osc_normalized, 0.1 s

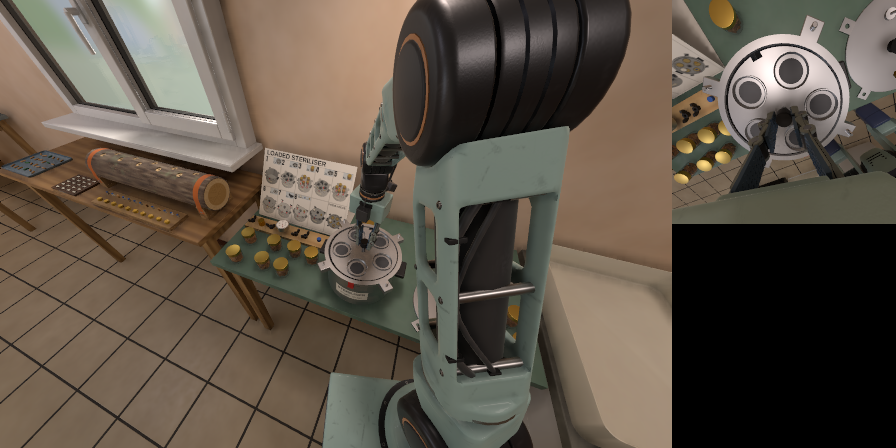R 455 102 197, 1 0 -100, -44 -90 -1, 25. Base. Camera 1 143 724, 70 7 -71, 11 -99 0

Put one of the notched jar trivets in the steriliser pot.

[-0.002, 0.002, -0.048, 0.000, 0.000, 0.000, 0.78, 0.000, 0.000, 0.000]
